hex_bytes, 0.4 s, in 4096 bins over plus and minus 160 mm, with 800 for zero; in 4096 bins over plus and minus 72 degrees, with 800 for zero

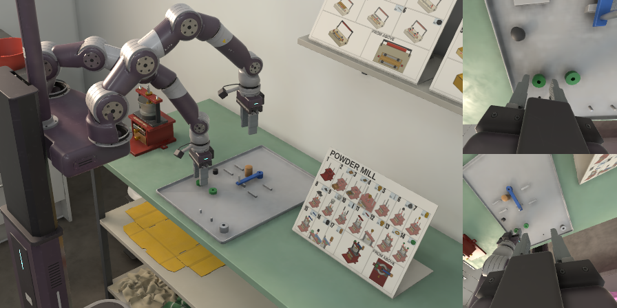R 60 1134 2022, 0 100 0, 42 0 -91, 44. L -105 1401 2124, 0 100 0, 42 0 -91, 43. Base. Camera 2276, 0 52 85, 100 0 0

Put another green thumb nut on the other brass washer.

80080080080080080087D7FE80A8A980080080089D800800800
